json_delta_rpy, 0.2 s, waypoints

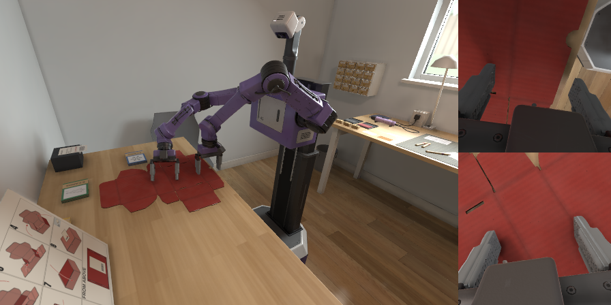R 655 -36 21, 24 58 -78, 92 -38 0, 94. L 460 0 35, 4 0 -100, -100 1 -4, 94. Base. Camera 838 816 579, -46 -77 -45, -87 50 3

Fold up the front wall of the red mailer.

{"right": {"position": {"x": -0.2, "y": 0.0, "z": -7.6}, "rotation": {"roll": -0.5, "pitch": 0.4, "yaw": 0.0}}, "left": {"position": {"x": 2.0, "y": 1.2, "z": -4.1}, "rotation": {"roll": -0.1, "pitch": 0.0, "yaw": 0.3}}}
